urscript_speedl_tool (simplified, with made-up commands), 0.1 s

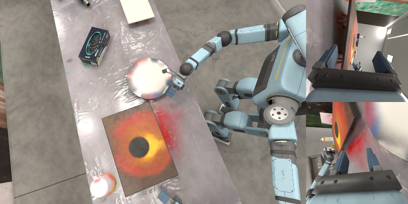R 100 1028 391, -54 50 -68, -2 80 60, 49. L 44 1020 -167, -76 12 63, -5 -99 13, 94. Camera 1122, 0 95 31, 100 0 0

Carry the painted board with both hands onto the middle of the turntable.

right: speedl(in_tool([-0.001, 0.003, 0.002, 0.00, 0.00, 0.00]), a=5)
right: rq_move(122)
left: speedl(in_tool([-0.002, -0.036, 0.024, 0.00, 0.00, 0.00]), a=5)
left: rq_move(109)
